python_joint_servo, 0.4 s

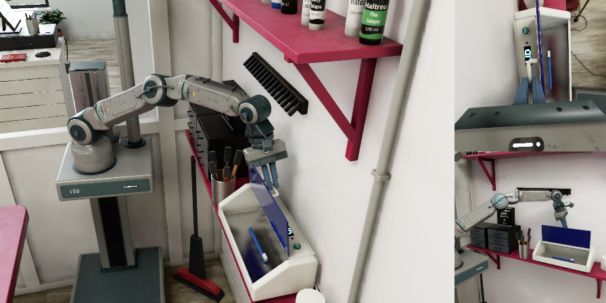R joints -60 54 -29 40 22 70 38, 548 566 245, 25 21 -94, 9 -98 -20, 7. Torso joints 582. Camera 1518 270 944, -85 14 -51, 16 99 1
arm.servo_j([-1.044, 0.944, -0.501, 0.699, 0.388, 1.224, 0.666])
arm.gripper.move(0.007)
torso.move(0.582)

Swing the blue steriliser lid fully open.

arm.servo_j([-1.037, 0.957, -0.494, 0.675, 0.394, 1.233, 0.663])
arm.gripper.move(0.017)
